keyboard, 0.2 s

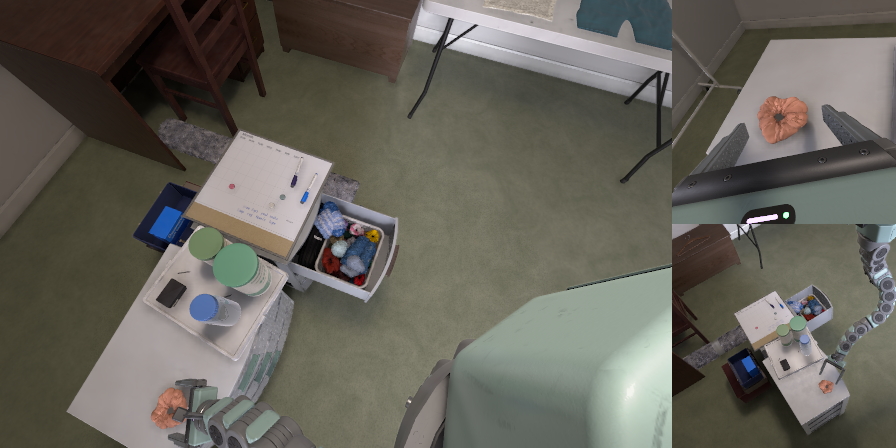R -410 902 -166, -77 64 -3, -4 0 100, 110. Base. Camera 1173, 0 93 36, 100 0 0

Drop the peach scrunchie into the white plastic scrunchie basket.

> a15 f15
